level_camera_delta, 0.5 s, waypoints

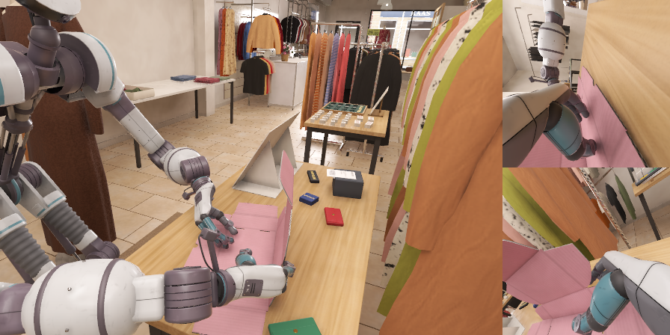R 58 487 603, 16 35 92, 96 14 -23, 52, tips 22 7 153, 21 103 155, 8 56 94. L -48 558 802, 75 62 -24, 23 9 97, 50, tips 21 -24 153, 30 -94 154, 6 -94 154. Base. Camera 581, 1 38 92, 100 -4 0

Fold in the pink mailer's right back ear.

R446549453455497494502t500500500i499505500m501500499 L499513500499500503499t517500500i501502500m500501500 B500500500
